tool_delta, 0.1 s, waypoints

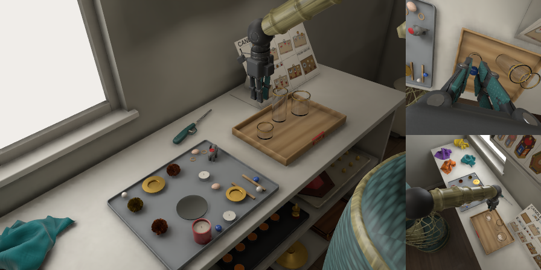R 144 692 1113, 0 100 -1, 76 1 65, 17. Base. Camera 876, -5 61 79, 100 8 0

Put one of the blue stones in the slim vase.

R505576503499499499495 B500500500
